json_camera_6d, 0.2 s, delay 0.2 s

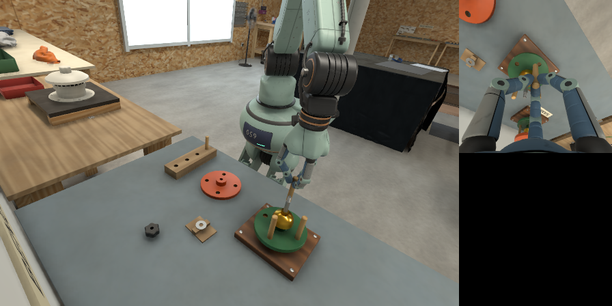R 157 66 568, -9 83 55, 89 31 -33, 6, tips 0 -11 145, 10 6 145, -9 5 145. Base. Camera 1312, 9 -83 -55
{"arm": {"position": [0.157, 0.066, 0.568], "rotation": [0.445, -0.467, 0.765, 0.892, 0.312, -0.328], "gripper": 0.006, "thumb": [0.000, -0.011, 0.145], "index": [0.010, 0.006, 0.145], "middle": [-0.009, 0.005, 0.145]}, "base": [0.000, 0.000, 0.000]}

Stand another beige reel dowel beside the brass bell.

{"arm": {"position": [0.168, 0.080, 0.562], "rotation": [0.389, -0.480, 0.787, 0.918, 0.278, -0.284], "gripper": 0.018, "thumb": [0.000, 0.010, 0.132], "index": [-0.017, -0.011, 0.123], "middle": [0.018, -0.011, 0.123]}, "base": [0.000, 0.000, 0.000]}
